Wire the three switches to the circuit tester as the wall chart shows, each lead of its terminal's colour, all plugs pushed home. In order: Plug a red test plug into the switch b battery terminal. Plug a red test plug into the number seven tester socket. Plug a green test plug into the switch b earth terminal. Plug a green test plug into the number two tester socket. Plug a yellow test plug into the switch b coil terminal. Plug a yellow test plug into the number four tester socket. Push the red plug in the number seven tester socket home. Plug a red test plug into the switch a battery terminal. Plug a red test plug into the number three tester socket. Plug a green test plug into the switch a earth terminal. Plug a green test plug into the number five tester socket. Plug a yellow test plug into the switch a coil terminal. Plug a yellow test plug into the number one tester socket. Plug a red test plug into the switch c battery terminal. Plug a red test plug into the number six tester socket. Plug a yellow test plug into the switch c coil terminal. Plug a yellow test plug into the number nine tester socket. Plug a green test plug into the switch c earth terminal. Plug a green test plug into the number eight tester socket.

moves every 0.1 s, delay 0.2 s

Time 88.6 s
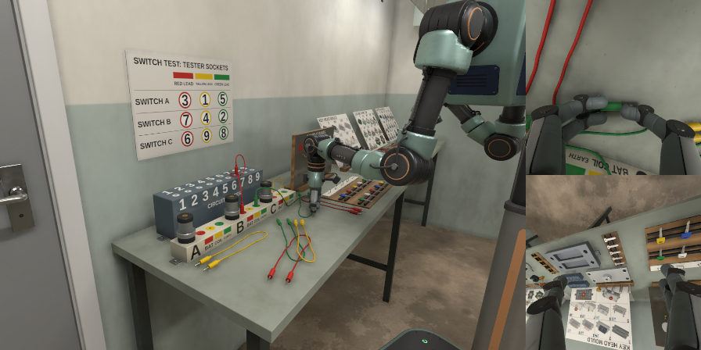C516 R661553582489589543421519441126t500425646i512574647m488574647e710550511 L543607501500600499475499403014t500517630i512485631m488485631e587550435

L500502517501504500500
L501502510500503500500
L501502504
hold
hold
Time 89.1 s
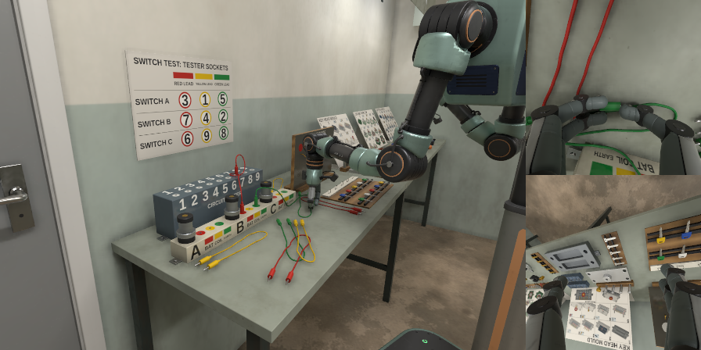C516 R661553582489589543421519441126t500425646i512574647m488574647e710550511 L543607507500600500469499405014t500516630i512485631m488485631e588550441

hold
hold
L501502507500502500500
L501502514500504500500
L500502518501505499500
L500502518501505499500
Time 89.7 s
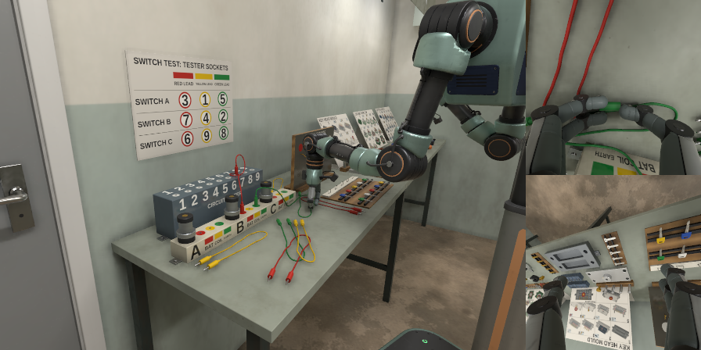C516 R661553581489589543421519441126t500425646i512574647m488574647e710550511 L543607510499600500466499406013t500516630i512485631m488485631e588549444

L500502518500505500500t500501501
L501502517500505500500
L501502517501505500500
L501502516501504500500t500500502
L501502511500503500500
